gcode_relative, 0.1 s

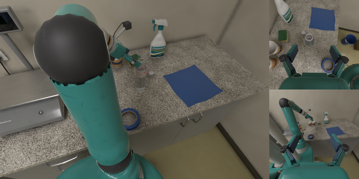R 311 -111 456, -6 99 -12, 99 5 -12, 96. L 233 535 263, 70 9 -71, 17 -98 4, 96. Camera 84 72 659, 20 59 -78, 95 -32 0

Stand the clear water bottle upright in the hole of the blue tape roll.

T2 G91 G1 X0.6 Y4.1 Z-10.1 A0.6 B1.9 C2.0 S96.0
